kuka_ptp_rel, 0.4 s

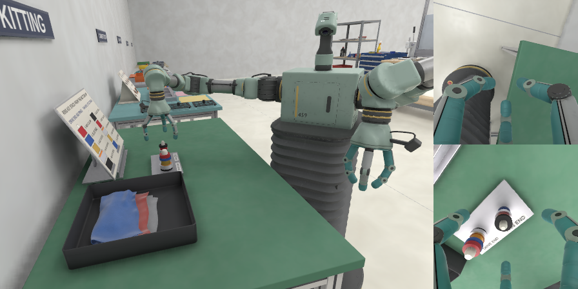R joints 95 80 -79 93 -138 133 -11, 400 -542 127, 0 0 -100, -91 43 0, 118, tips 0 -67 146, 58 33 147, -58 34 147. L joints 130 42 -127 117 -99 79 42, 468 220 140, 17 0 -99, 99 0 17, 38, tips 0 27 146, 23 -13 146, -23 -13 146. Torso joints 313. Base. Camera 1137 245 481, -77 -53 -37, -55 83 -5

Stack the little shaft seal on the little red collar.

R: PTP_REL {A1 0.91, A2 4.41, A3 1.59, A4 5.91, A5 -1.11, A6 3.96, A7 8.70}
R: GRIP(118.7)
L: GRIP(37.5)
